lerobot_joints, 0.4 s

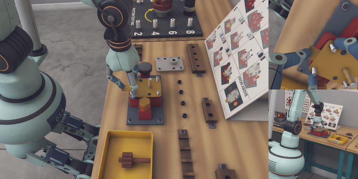R joints 1 -1 127 0 43 -8, 330 -3 890, 0 0 -100, 99 13 0, 58, tips 0 -12 146, 43 24 147, -43 24 147. Torso joints 162. Base. Camera 467 -460 1359, -16 67 -72, 98 17 -7
{"j1.pos": 0.6, "j2.pos": -0.5, "j3.pos": 126.6, "j4.pos": 0.3, "j5.pos": 43.0, "j6.pos": -8.2, "grip.pos": 41, "thumb_x.pos": 0.0, "thumb_y.pos": -12.4, "thumb_z.pos": 145.6, "index_x.pos": 42.9, "index_y.pos": 23.5, "index_z.pos": 146.7, "middle_x.pos": -43.1, "middle_y.pos": 23.6, "middle_z.pos": 146.6, "t1.pos": 162.4, "forward.pos": 0.0, "left.pos": 0.0, "turn_left.pos": 0.0}

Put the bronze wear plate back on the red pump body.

{"j1.pos": 0.6, "j2.pos": 0.4, "j3.pos": 127.2, "j4.pos": 0.3, "j5.pos": 41.3, "j6.pos": -8.3, "grip.pos": 30, "thumb_x.pos": 0.0, "thumb_y.pos": -6.4, "thumb_z.pos": 142.9, "index_x.pos": 31.9, "index_y.pos": 18.0, "index_z.pos": 145.4, "middle_x.pos": -32.1, "middle_y.pos": 18.0, "middle_z.pos": 145.3, "t1.pos": 162.4, "forward.pos": -0.1, "left.pos": 0.2, "turn_left.pos": 0.0}
